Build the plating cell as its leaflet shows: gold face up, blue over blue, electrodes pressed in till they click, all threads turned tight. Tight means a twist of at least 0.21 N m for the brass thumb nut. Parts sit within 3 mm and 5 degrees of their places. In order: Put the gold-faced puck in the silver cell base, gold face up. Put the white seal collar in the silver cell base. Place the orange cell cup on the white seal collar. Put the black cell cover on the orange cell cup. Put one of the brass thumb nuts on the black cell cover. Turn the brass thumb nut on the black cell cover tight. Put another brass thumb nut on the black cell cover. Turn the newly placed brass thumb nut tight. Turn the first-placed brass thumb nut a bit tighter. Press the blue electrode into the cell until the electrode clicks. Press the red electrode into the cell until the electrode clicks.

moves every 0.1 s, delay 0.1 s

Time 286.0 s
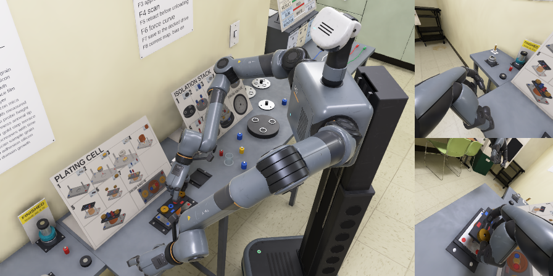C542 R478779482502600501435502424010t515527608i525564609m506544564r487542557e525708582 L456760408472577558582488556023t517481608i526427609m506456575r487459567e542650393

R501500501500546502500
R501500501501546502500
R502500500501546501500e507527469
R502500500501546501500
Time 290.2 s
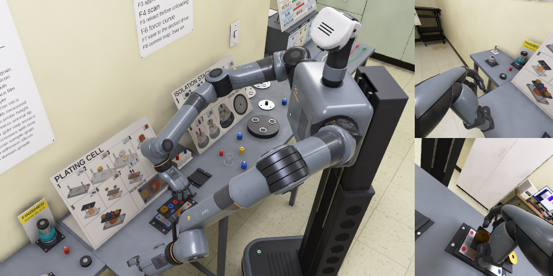C542 R478777481500600500587500451022t517520608i526573609m506543575r487541566e514699547 L456760408472577558582488556023t517481608i526427609m506456575r487459567e542650393

R503499499501454500500
R502500500501454500500
R502502500502454500500
R503503501502459501500
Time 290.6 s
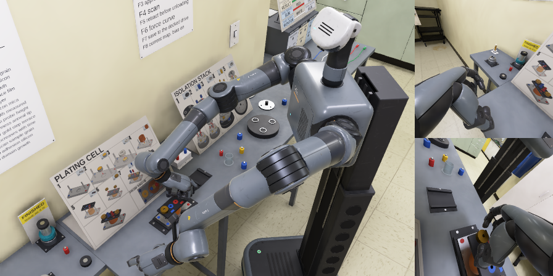C542 R478777481500600499598500518022t517520608i526573609m506543575r487541566e519699523 L456760408472577558582488556023t517481608i526427609m506456575r487459567e542650393

R502503501501468501500
R501502502501480500500e507498486
R501501501501492500500
R500500500
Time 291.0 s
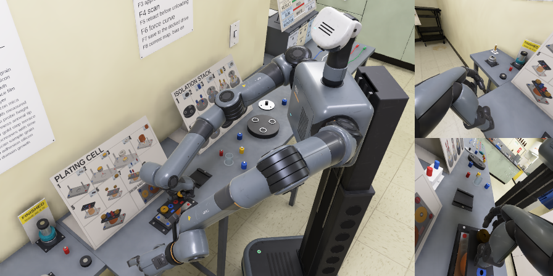C542 R479778481500600500587500549022t517520608i526573609m506543575r487541566e522699517 L456760408472577558582488556023t517481608i526427609m506456575r487459567e542650393

hold
hold
Rt500505500i499495500
hold
R499500501i499495500
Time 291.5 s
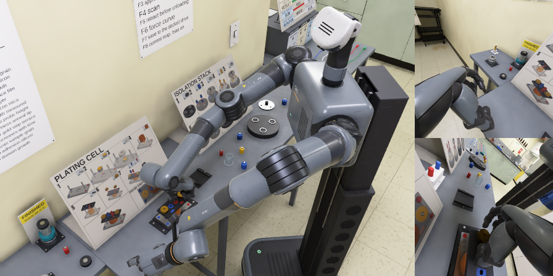C542 R479778481500600500587500548018t517522608i526570609m506543575r487541566e522699517 L456760408472577558582488556023t517481608i526427609m506456575r487459567e542650393

R499500500500501500500i499495500
Rt500497500i499495500
Ri499495500
R500500501500501500500t501501499i500498499
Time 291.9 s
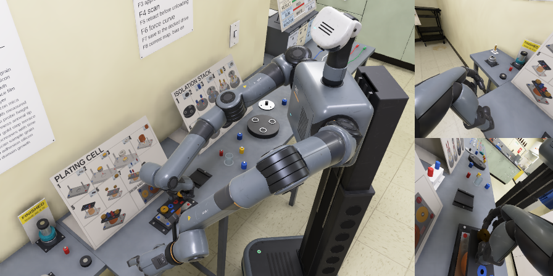C542 R479778481500600501588500548015t517523608i526565610m506543575r487541566e522699516 L456760408472577558582488556023t517481608i526427609m506456575r487459567e542650393

R500500500500502500500t501507498i500495497m500500498r500500498
R500500499500509500500t501511497i499491495m500500497r500500497
R500500499500518500500t501507498i500493497m500500497
R499500499500530500500t501502499i500496498m500500497r500500497
